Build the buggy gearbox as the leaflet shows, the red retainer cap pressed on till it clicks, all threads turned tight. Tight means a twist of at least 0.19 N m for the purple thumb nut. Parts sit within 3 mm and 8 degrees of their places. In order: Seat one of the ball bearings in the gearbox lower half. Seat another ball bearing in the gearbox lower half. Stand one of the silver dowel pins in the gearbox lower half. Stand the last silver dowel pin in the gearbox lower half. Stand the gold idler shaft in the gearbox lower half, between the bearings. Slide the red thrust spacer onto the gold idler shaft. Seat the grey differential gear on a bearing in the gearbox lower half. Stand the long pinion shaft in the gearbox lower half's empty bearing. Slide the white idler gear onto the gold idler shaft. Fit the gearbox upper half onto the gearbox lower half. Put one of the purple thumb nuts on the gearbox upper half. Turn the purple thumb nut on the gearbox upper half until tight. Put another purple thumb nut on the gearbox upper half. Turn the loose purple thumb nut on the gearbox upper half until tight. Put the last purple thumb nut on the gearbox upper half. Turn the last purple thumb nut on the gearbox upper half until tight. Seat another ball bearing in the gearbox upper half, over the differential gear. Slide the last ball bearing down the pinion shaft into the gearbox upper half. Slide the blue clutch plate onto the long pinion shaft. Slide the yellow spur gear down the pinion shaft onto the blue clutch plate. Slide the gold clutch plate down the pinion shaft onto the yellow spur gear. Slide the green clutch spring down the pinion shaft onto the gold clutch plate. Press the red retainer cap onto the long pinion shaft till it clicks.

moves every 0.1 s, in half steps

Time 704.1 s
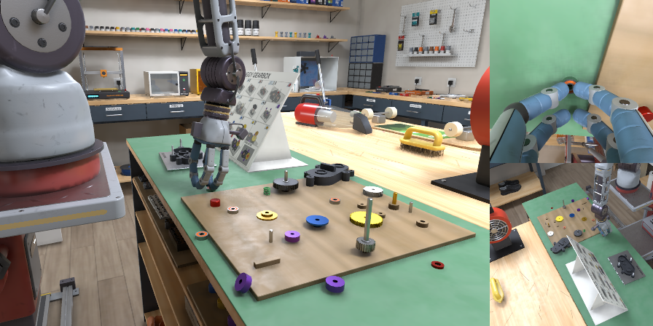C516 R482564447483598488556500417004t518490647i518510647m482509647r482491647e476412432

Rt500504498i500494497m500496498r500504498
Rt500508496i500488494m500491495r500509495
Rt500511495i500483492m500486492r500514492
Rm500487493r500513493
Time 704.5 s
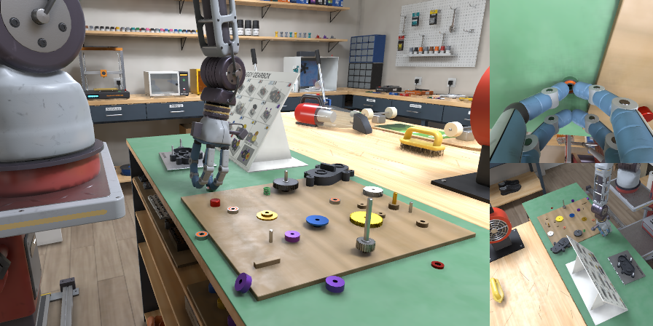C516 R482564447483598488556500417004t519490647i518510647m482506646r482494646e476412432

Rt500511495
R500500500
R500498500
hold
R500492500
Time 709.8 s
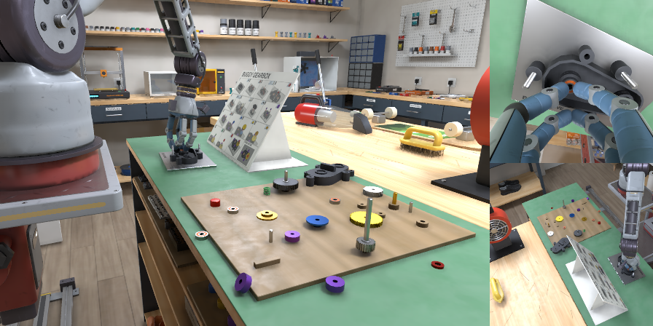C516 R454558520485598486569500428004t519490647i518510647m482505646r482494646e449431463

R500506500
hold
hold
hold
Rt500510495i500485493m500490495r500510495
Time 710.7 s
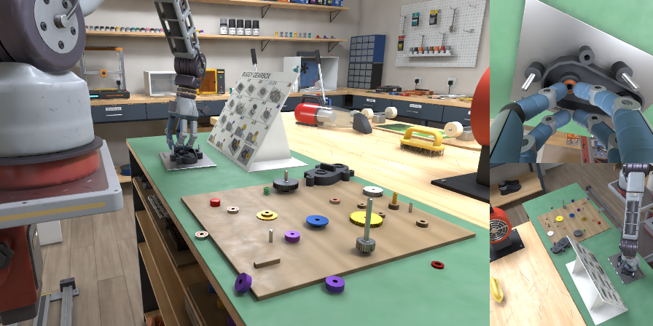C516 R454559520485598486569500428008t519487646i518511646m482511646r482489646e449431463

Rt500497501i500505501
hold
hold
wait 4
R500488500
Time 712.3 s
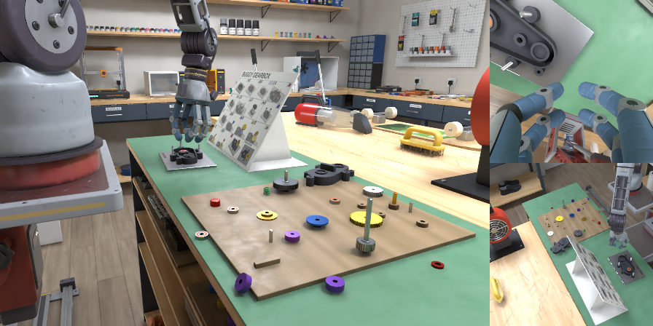C516 R468545484488598484583501444016t519484647i518516647m482516647r482484647e455409444

R555498364498472499500
R555500364498472499500
R555500364498470499500
R555500364498470499500
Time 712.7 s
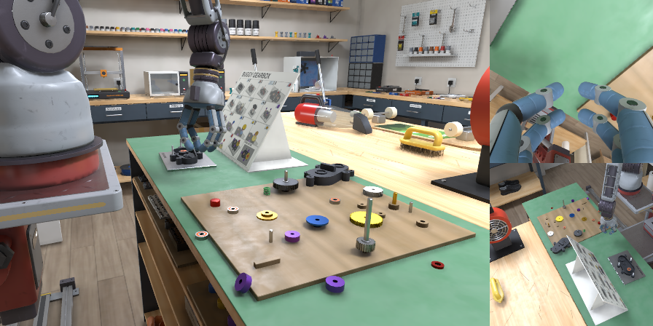C516 R478545459491598482591501460016t519484647i518516647m482516647r482484647e461401430

R556500367498470499500
R556502367498472499500
R556506367498474499500
R553512372498478499500
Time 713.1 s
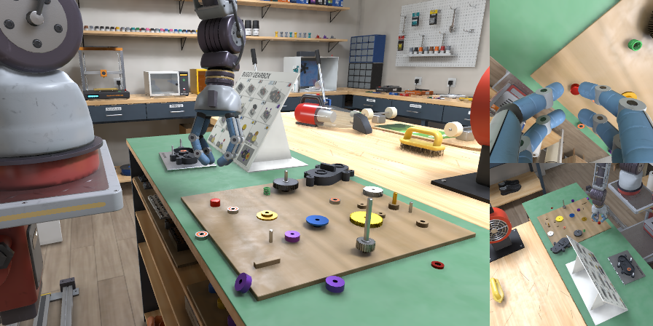C516 R491546428495598480598501481016t519484647i518516647m482516647r482484647e469396417

R549518381500482500500
R539526406500486500500
R526532437499490497500
R515528469
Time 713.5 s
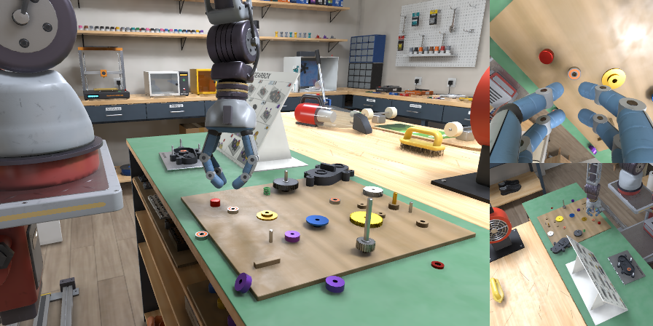C516 R498551410498598480599500490016t519484647i518516647m482516647r482484647e480398409

R507514490
hold
hold
R500500500
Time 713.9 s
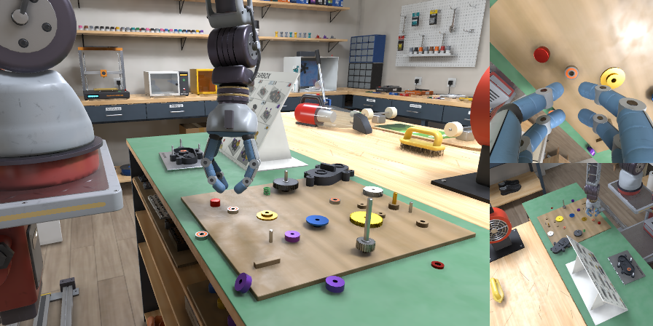C516 R499552409498598480599500490016t519484647i518516647m482516647r482484647e481399410

R501506498
R501518498
R503530499
R500538500
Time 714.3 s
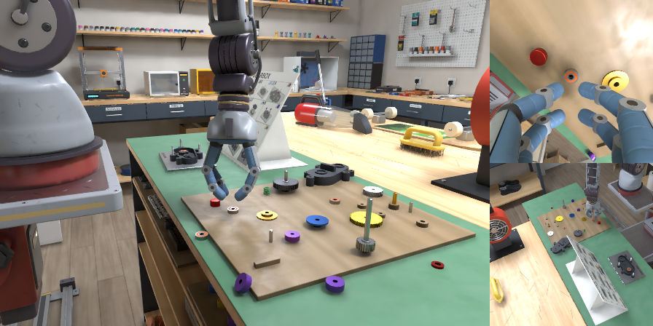C516 R499557409498598479599500490016t519484647i518516647m482516647r482484647e484402411

R501538498
R500530500
R500518500
R500508500
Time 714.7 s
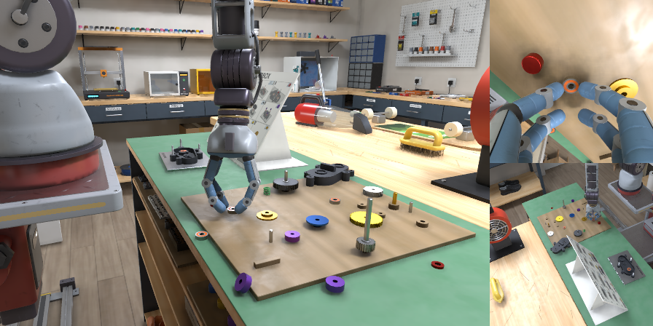C516 R499562409498598479599500490016t519484647i518516647m482516647r482484647e490407415

hold
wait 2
Rt500504500i500497500m500497500r500503500
Rt500506500i500495500m500495500r500505500
R500500500499500502500t500506500
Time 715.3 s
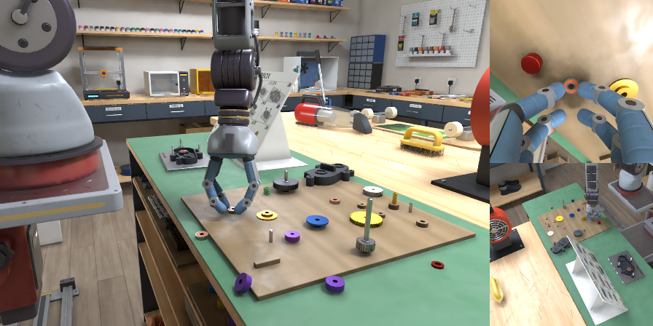C516 R499562409498598480599500490013t519486647i518515647m482515647r482485647e490407415

Rt500501500i500495500m500495500r500505500
R500500500500500500500i500494500m500495500r500505500
Rm500495500r500505500
Ri500493499m500495500r500505500
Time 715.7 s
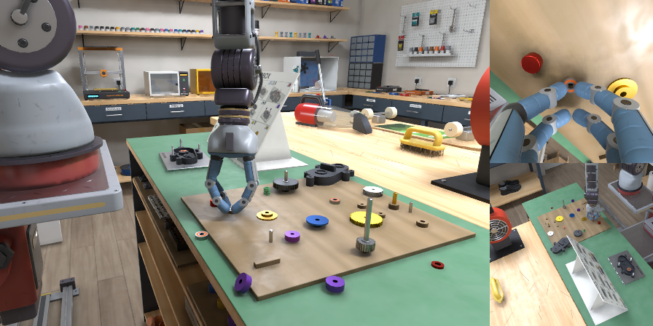C516 R499562409498598480599500490007t519488647i518511647m482508647r482492647e490407415

Rt500505498i500495497m500497498r500503498
Rt500508497i500490495m500492496r500508496
Rt500512495i500485493m500487493r500513493
Ri500485493
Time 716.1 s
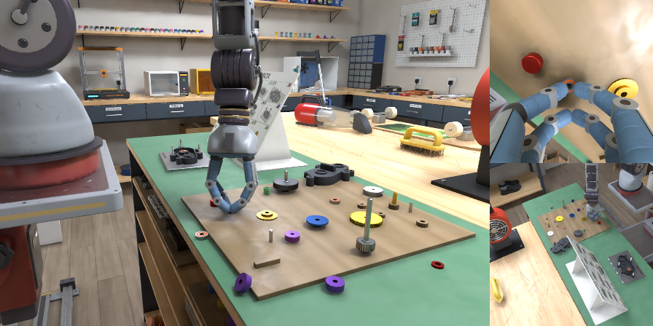C516 R499562409498598479599500490005t519489647i518510647m482506646r482494646e490407415

hold
R500500500m500488494r500512494
R500498500
R502494501t500510496i500487494m500490495r500510495
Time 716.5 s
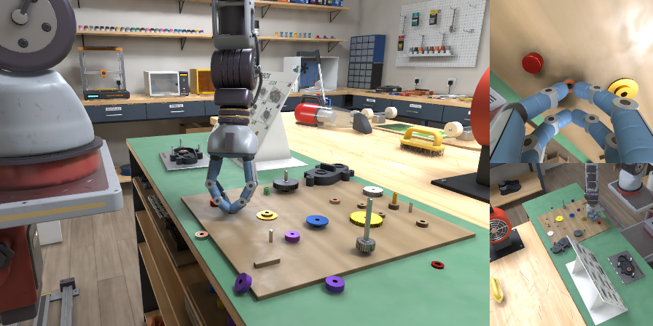C516 R499562409498598479599500490005t518489647i518510647m482506646r482494646e490407415

R502488501t500506497i500491496m500495497r500505497
R500484500t500505498i500493497m500496498r500504498
R500478500
R500480500
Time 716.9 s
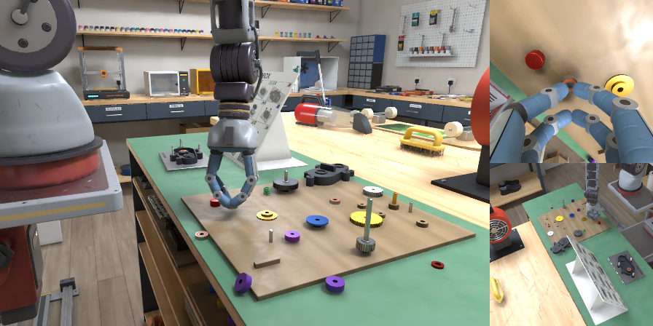C516 R499559409498598479599500490004t518490647i518510647m482506645r482494645e487404413

hold
R500498500
hold
hold
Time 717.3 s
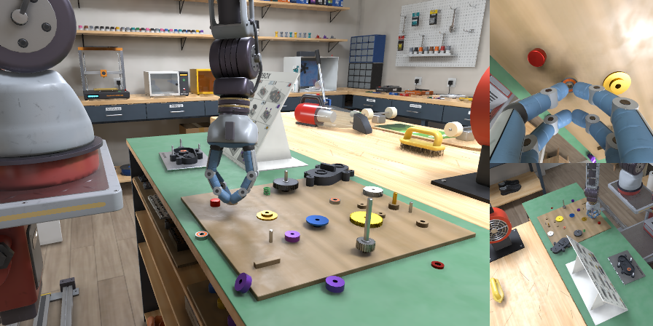C516 R499557409498598479599500490004t518489647i518510647m482506645r482494645e486403412

R496484509
R491466522
R479460552
R468468580500498500500
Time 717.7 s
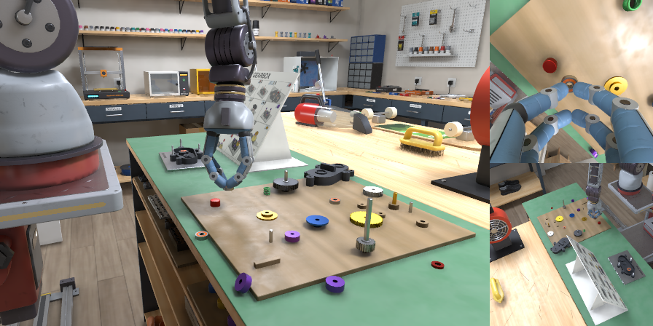C516 R496551417498598479599500490004t518489647i518510647m482506645r482494645e479399412

R456476605
R451484614502498501500t500506498i500492497m500495498r500505498
R450492622504498502500t500507497i500491496m500493497r500507497
R450498622504498502500i500489495m500492496r500508496
